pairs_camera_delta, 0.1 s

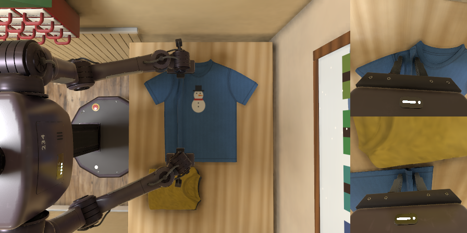R 23 173 1273, 2 2 100, -100 0 2, 34. L 24 -197 1283, 2 3 100, 100 0 -2, 34. Base. Camera 2092, -2 -3 -100

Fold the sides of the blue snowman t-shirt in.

R: position x=-1 y=+1 z=+4 rotation rx=-0.1 ry=-0.1 rz=+0.0 grip=-6 | L: position x=-1 y=+0 z=+3 rotation rx=+0.0 ry=-0.1 rz=+0.0 grip=-6 | base forward=+0 left=+0 turn_left=+0.0
